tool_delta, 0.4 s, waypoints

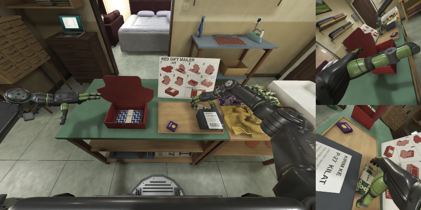R 308 568 476, 0 100 0, -96 0 28, 96, tips 15 -23 117, 21 116 118, 4 117 119, -13 118 115, -27 111 97. L -386 442 356, 28 95 17, -81 33 -48, 96, tips 122 -3 33, 27 -144 97, 5 -153 102, -10 -40 66, -21 -39 59. Base. Head 0 49. Camera 1402, 0 75 66, 100 0 0

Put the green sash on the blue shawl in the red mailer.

R500499514500500500500t500500500i500501500m500500500r500499500l498503498 L500500500t499502499i500499499m500500500r500501500l500500500 B500500500
